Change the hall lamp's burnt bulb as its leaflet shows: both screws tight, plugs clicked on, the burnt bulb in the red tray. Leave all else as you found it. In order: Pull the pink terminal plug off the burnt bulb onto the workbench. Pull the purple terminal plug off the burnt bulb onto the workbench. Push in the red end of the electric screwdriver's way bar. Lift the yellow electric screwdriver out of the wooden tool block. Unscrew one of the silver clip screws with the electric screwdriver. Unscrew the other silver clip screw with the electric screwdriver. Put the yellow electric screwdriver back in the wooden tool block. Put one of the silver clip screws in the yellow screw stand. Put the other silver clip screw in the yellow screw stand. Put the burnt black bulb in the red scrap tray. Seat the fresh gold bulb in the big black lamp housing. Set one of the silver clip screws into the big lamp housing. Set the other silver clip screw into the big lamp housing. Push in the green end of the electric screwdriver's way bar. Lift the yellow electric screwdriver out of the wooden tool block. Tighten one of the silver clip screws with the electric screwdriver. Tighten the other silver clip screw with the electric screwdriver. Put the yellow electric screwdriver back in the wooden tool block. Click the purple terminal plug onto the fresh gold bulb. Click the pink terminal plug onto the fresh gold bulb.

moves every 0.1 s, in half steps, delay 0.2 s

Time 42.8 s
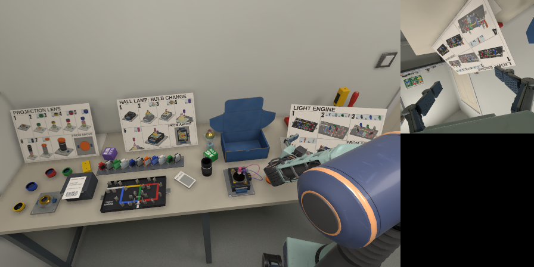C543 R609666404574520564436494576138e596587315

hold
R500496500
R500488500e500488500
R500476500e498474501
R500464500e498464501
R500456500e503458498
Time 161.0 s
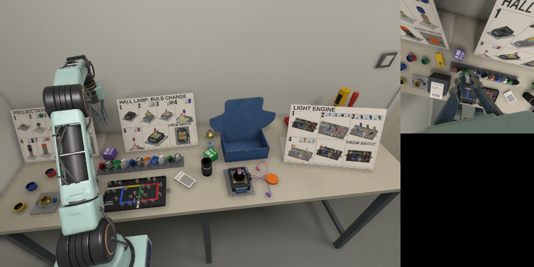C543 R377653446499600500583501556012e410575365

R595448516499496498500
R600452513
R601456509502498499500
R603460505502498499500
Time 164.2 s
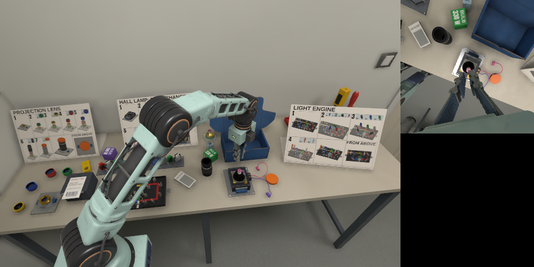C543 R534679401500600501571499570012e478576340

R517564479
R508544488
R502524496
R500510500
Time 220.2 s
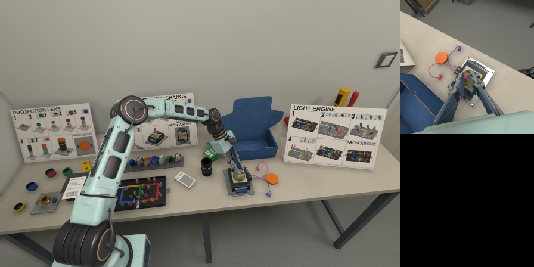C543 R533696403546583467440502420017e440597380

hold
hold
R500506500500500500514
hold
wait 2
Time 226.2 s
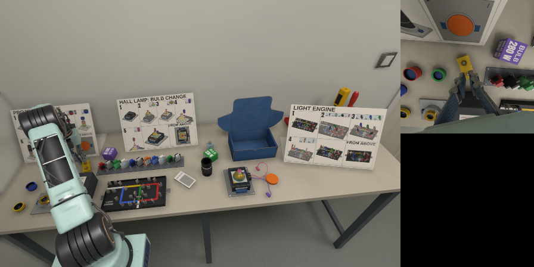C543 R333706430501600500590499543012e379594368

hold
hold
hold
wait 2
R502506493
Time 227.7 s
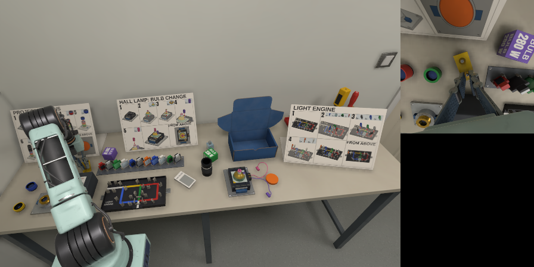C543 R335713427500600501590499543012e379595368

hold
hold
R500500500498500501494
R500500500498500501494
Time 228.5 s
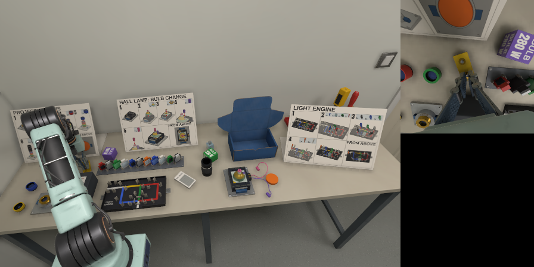C543 R335714427500600500590500543008e379596369

hold
hold
R500496500
R500490500
R500474500
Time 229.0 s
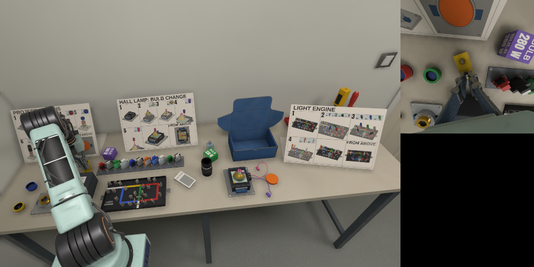C543 R334714427500600500590500543008e379596369

R503454500
R514434499
R526422494
R547420491
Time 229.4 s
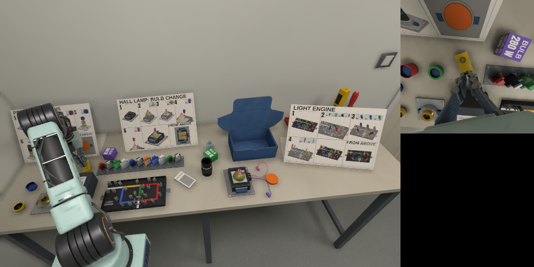C543 R335706427500600500590500543008e380592367

R564426487
R583442485
R594458484
R603470482
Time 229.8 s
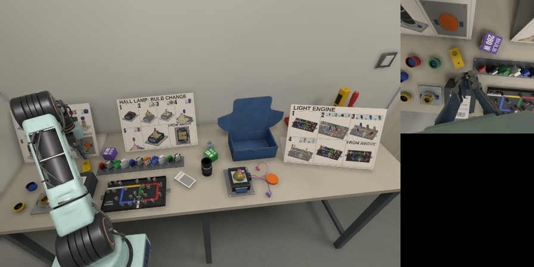C543 R346690425499600501590500543008e388579362

R605478481
R606484482
R609488482
R607490484
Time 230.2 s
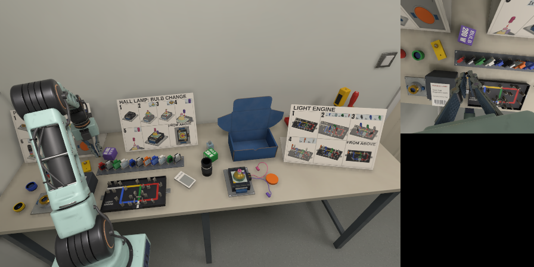C543 R369684421499600500590500543008e401567355

R610492481
R607494481502500499500
R607498481
R606500482
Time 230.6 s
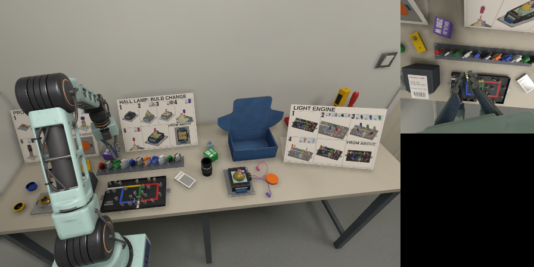C543 R394682418500600500590500543008e412561350

R609500482
R610502481
R609502482
R606504482
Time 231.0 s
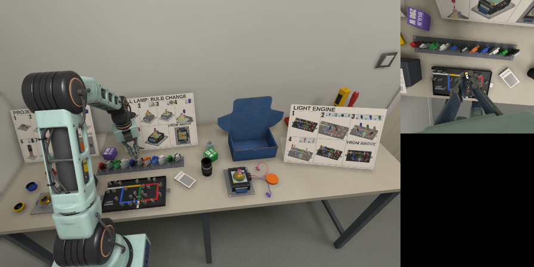C543 R418681414500600501590500543008e421557345

R609504482
R609502480
R607502481
R607500481
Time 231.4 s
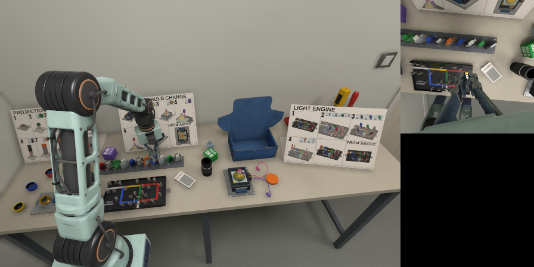C543 R442682410500600500590500543008e430556343

R606500482
R609498482
R609498482502500499500
R609498482
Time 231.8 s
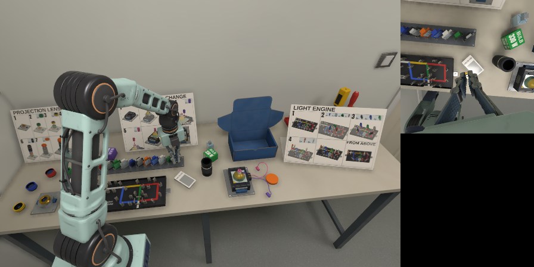C543 R466682406500600500590500543008e439557343

R610500481
R606502482
R606504479
R609504480
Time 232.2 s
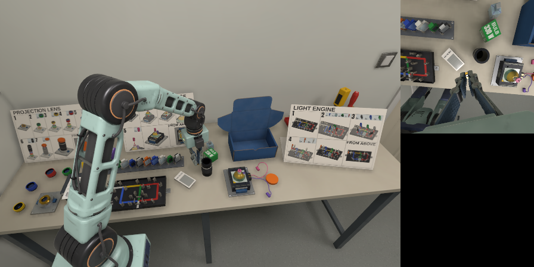C543 R490682402500600500590500543008e449560343

R609506480
R606512479502500499500
R606518479
R600526481
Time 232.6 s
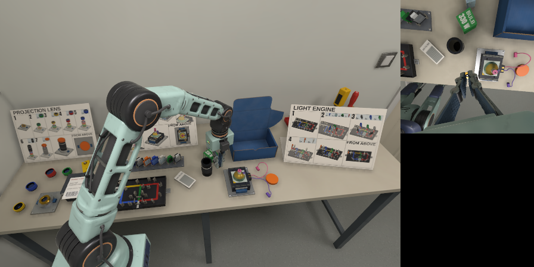C543 R514683398500600500590500543008e460566344

R588536486
R568542492
R549544497
R528534500
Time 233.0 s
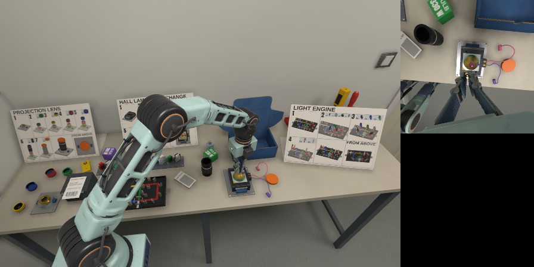C543 R535690394500600500590500543008e474576345

R511522501
R501510502502500499500
hold
hold
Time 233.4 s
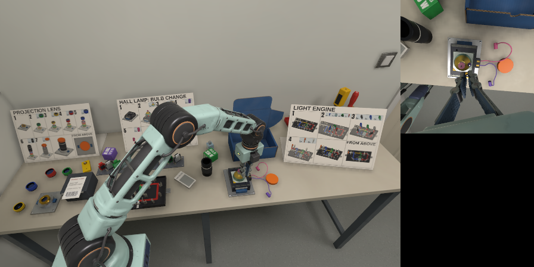C543 R540696394500600500590500543008e479583347

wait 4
R502510493
R506522488499500498500
R507532487
R505532491499500498500
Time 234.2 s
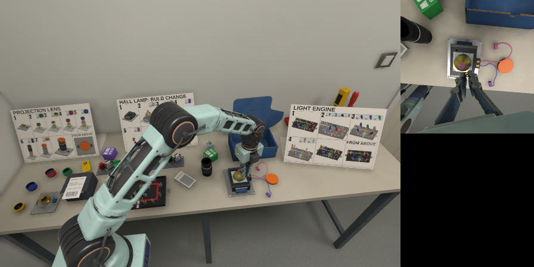C543 R540697394501600501590499543008e480583347

R503528495
R500520497
R502512499
R500508500
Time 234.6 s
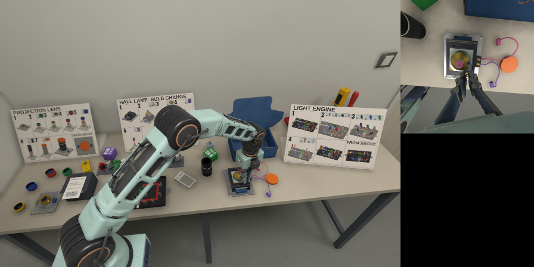C543 R541704392501600500590499543008e481586348

hold
hold
R500502500500500500510
R500502500500500500504
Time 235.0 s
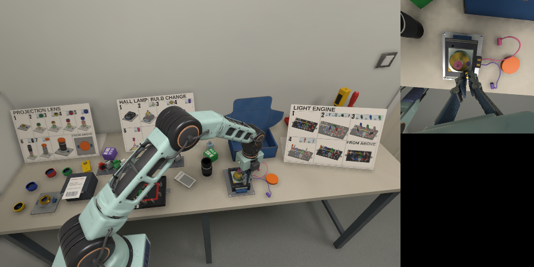C543 R542705392502600500590499543008e482587348

hold
hold
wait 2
R500496500
R497486500
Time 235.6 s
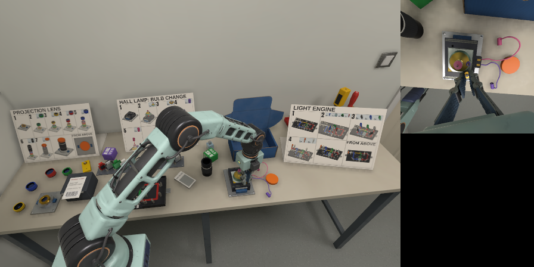C543 R542705392502600500590498543012e482587348

R488468502
R477450503
R461436506
R446426510
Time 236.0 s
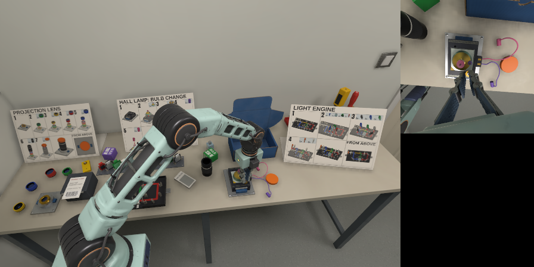C543 R540701392502600500590499543012e480585347

R430426515498500501500
R422430518
R418434522
R415434524498500501500
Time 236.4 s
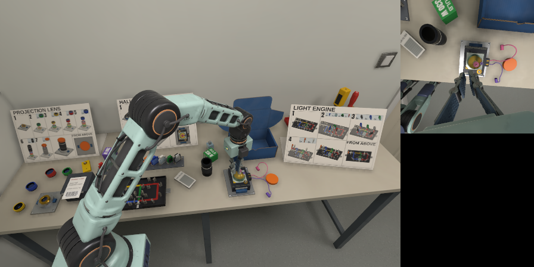C543 R527685394502600500590498543012e470573344

R413438529
R414444530
R411446530
R410448528
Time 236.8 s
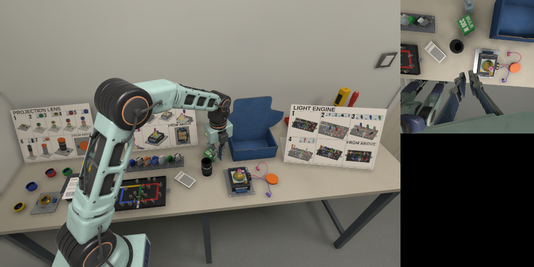C543 R508671399502600500590498543012e457562341

R408452529
R407456528498498501500
R403460529
R403462529
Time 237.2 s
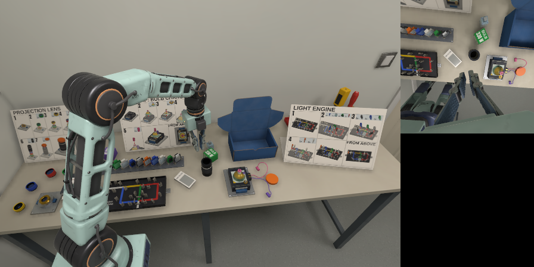C543 R488660406502600500590498543012e446556337

R401466530
R400474529
R396480529498500501500
R396486529
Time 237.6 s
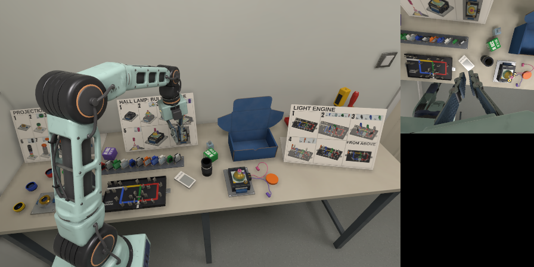C543 R466652412502600500590498543012e437553334

R398492530
R397498528
R394506528
R394512528
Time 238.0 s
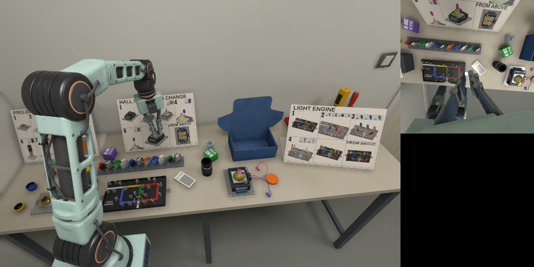C543 R443649418502600499590499543012e431552335

R396518527
R396524524
R399530524
R399532524
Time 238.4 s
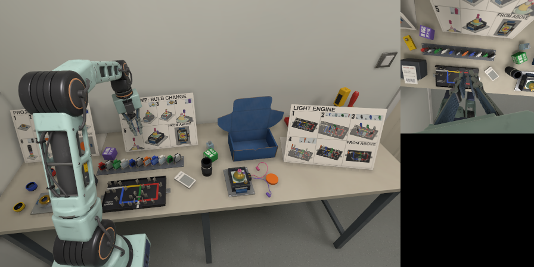C543 R420652423502600499590499543012e425554340

R401536520
R401540520
R403542519500500500500
R403546516
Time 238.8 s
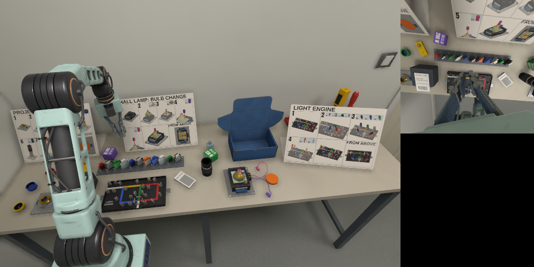C543 R397660428502600499590499543012e418559348

R404548515
R406548514
R406552514
R405556512501502502500
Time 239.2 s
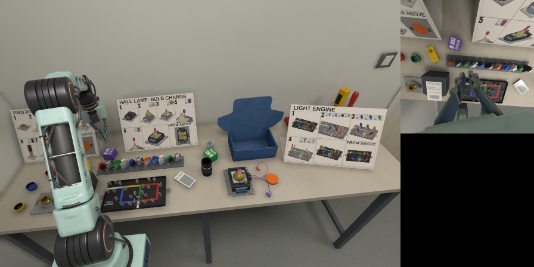C543 R376670431502600499590498543012e408566357

R408558509
R411558510
R412560511
R413564513
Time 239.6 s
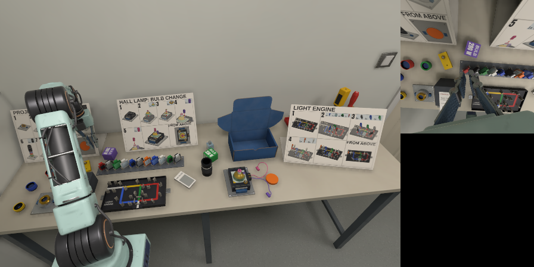C543 R355682433502600499590498543012e397577364

R419568514500500500500
R428568516
R443564515
R457554511
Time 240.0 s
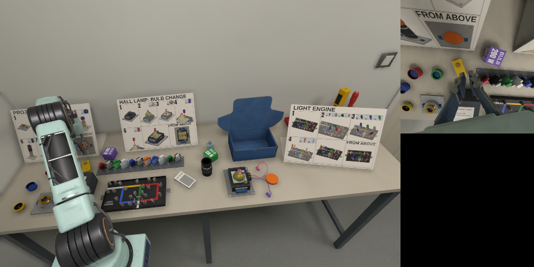C543 R337696436503600499590498543012e385592370

R478536507
R491520505
R498508501
R498502501
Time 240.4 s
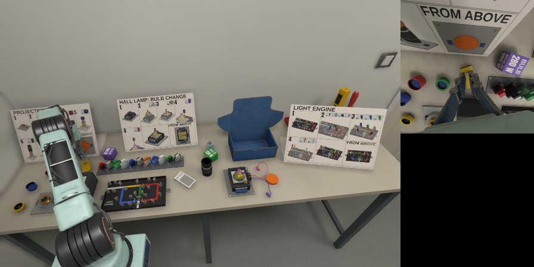C543 R329707438503600499590498543012e378607373

hold
hold
hold
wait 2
R502506496
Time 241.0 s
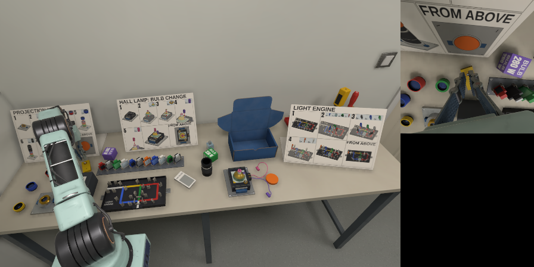C543 R328707438502600500590498543012e377607373

R503512495500500503500
R504518492
R504524492502500503500
R502522493
R503516498
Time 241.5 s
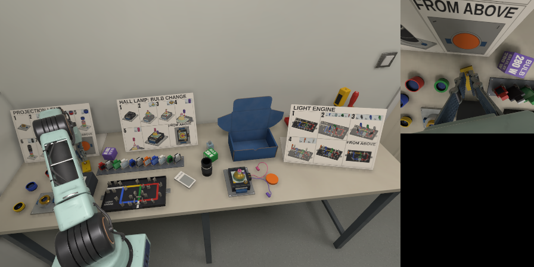C543 R329710437501600499590499543012e378606373

R502512499
R502508499
R500504500
hold
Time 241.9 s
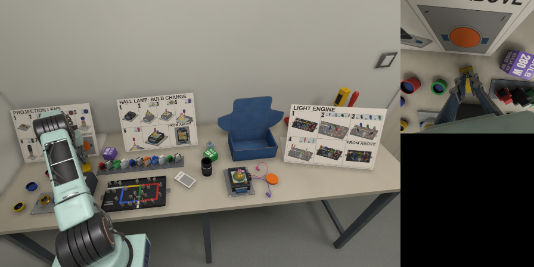C543 R329714436500600500590500543012e378606373

hold
R500502500500500500494
R500502500500500500494
R500502500500500500491
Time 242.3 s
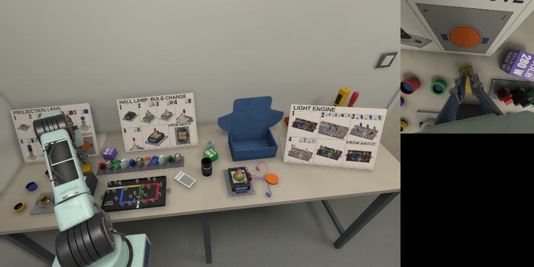C543 R329714436500600500590500543012e378606373

hold
hold
hold
hold
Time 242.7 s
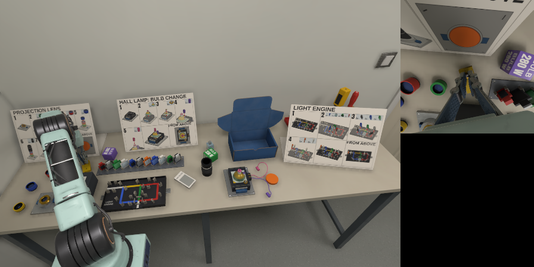C543 R329714436500600501590500543008e378606373

hold
R500498500
R500492500
R502480496
R507466492
R513450484
R523438474
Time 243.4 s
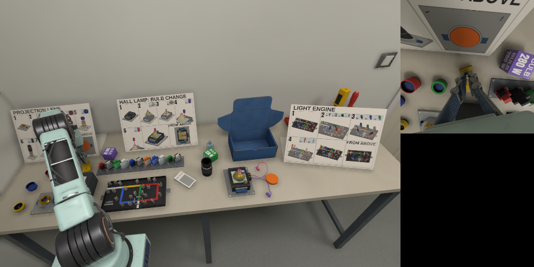C543 R330712436500600501590500543008e379604373

R534430463
R544430455498502497500
R552436446
R557448440
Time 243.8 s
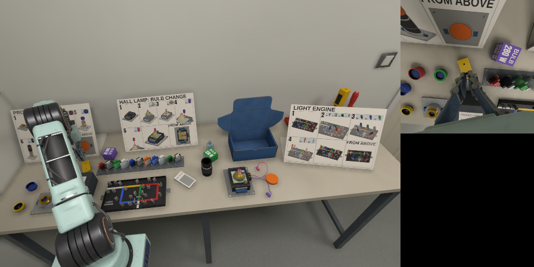C543 R335699431499600501590500543008e384590368

R563460435
R566470432
R566480429498500497500
R566486429
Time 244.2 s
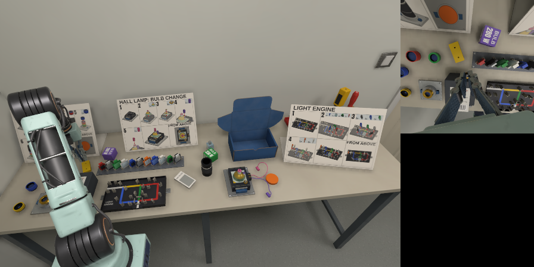C543 R347688418500600501591499542008e393572358

R560492437
R549496449
R534498465
R521498478
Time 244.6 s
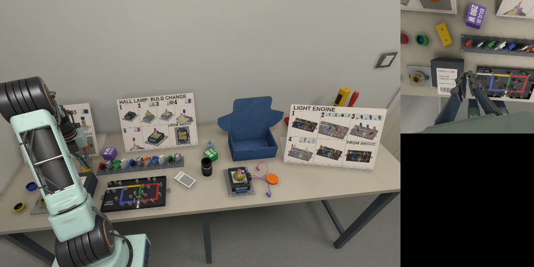C543 R362684403501600500591499542008e401560346

R510500490
R503500498499502498500
hold
R498500501
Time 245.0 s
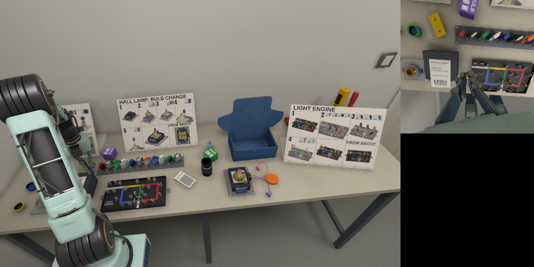C543 R367684398501600500591499542008e404557342

hold
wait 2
B500498500
B500496500
B500494500
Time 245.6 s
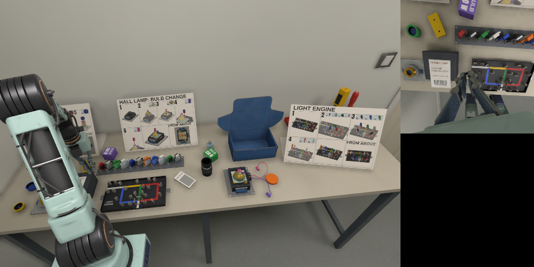C543 R367684398502600499591499541008e404558342

B500491500
B500489500
B500487500
B500485500
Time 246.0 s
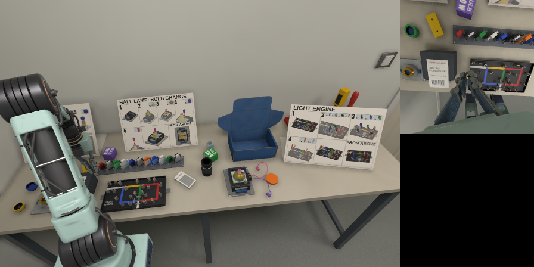C543 R370684398502600499591499541008e406558343

B500484501
B500482501
B500479500
B500477500
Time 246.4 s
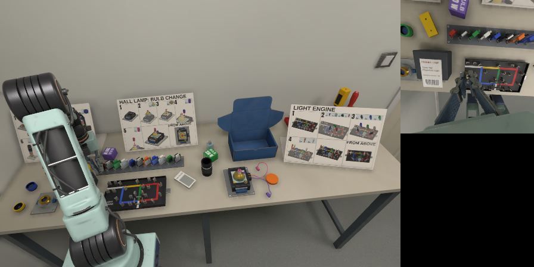C543 R376684398502600499591499541008e413558343

B500476500
B500474500
B500472500
B500471501
